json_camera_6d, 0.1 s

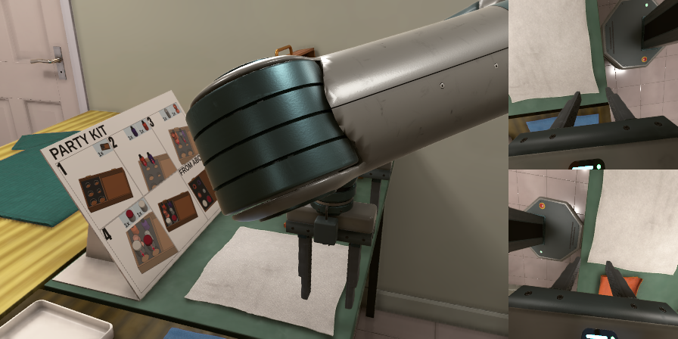R 207 114 959, 3 92 39, -94 -12 33, 60. L 120 204 755, 3 92 40, 93 12 -34, 61. Base. Camera 558, -3 -92 -39
{"right": {"position": [0.207, 0.114, 0.959], "rotation": [-0.351, 0.375, -0.858, -0.936, -0.115, 0.333], "gripper": 0.060}, "left": {"position": [0.120, 0.204, 0.755], "rotation": [0.354, -0.380, 0.855, 0.935, 0.116, -0.335], "gripper": 0.061}, "base": [0.000, 0.000, 0.000]}

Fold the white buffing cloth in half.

{"right": {"position": [0.207, 0.118, 0.961], "rotation": [-0.351, 0.375, -0.858, -0.936, -0.115, 0.333], "gripper": 0.060}, "left": {"position": [0.121, 0.209, 0.757], "rotation": [0.354, -0.381, 0.854, 0.935, 0.116, -0.335], "gripper": 0.061}, "base": [0.000, 0.000, 0.000]}
